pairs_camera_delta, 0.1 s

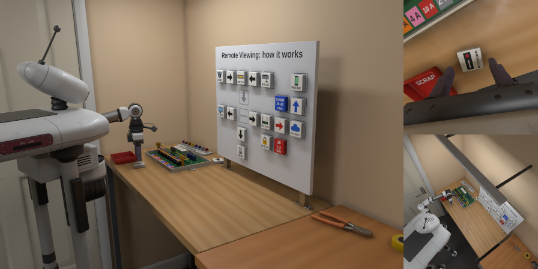R -304 105 1630, 2 97 23, 29 22 -93, 68. Base. Camera 523, -3 -97 -23

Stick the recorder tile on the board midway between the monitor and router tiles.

position x=+0 y=+11 z=+2 rotation rx=+0.6 ry=+0.0 rz=-0.3 | base forward=+0 left=+0 turn_left=+0.0
